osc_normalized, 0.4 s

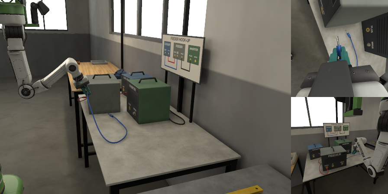R 746 -86 199, 43 18 -89, 90 -7 42, 14. Base. Camera 579 -1654 655, 34 89 -29, 94 -35 3

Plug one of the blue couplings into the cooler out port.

[0.000, 0.000, 0.000, 0.000, 0.000, 0.000, 0.99, -0.419, 0.101, 0.002]
